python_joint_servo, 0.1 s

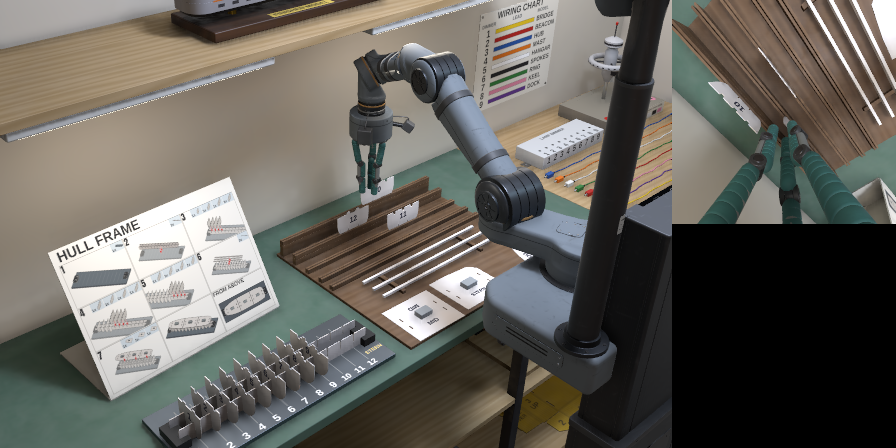R joints -16 25 49 65 -22 79 -126, 672 -27 130, -1 0 -100, -100 -8 0, 18. Torso joints 809. Base. Camera -621 1197 1125, 64 -56 -53, -65 -76 1
arm.servo_j([-0.278, 0.429, 0.858, 1.127, -0.386, 1.373, -2.193])
arm.gripper.move(0.018)
torso.move(0.809)
base.move(0.000, 0.000, 0.000)

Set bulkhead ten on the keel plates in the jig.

arm.servo_j([-0.158, 0.319, 0.972, 0.888, -0.436, 1.510, -2.191])
